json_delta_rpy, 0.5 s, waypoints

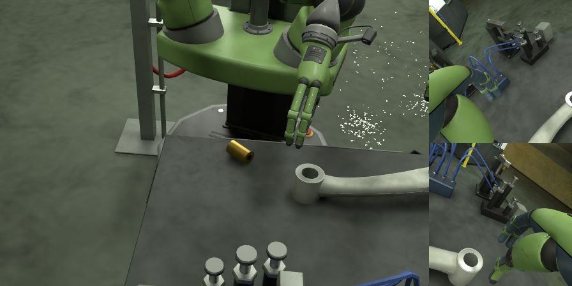R 576 276 114, 25 0 -97, 97 -2 25, 51, tips 16 38 146, 23 104 144, 6 104 144. L 546 469 266, 0 0 -100, -100 0 0, 118, tips 15 28 141, 23 -110 144, 6 -110 144. Camera 1344 395 673, -73 -28 -62, -38 93 3

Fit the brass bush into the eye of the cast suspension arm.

{"right": {"position": {"x": -37.5, "y": -98.7, "z": -18.5}, "rotation": {"roll": 32.1, "pitch": 2.6, "yaw": -7.6}, "thumb": {"thumb_x": -0.2, "thumb_y": 0.8, "thumb_z": 0.4}, "index": {"index_x": 0.0, "index_y": 0.2, "index_z": 0.0}, "middle": {"middle_x": -0.1, "middle_y": 0.2, "middle_z": 0.0}}, "left": {"position": {"x": -0.2, "y": 0.0, "z": 0.0}, "rotation": {"roll": 0.1, "pitch": 0.0, "yaw": 0.0}}}
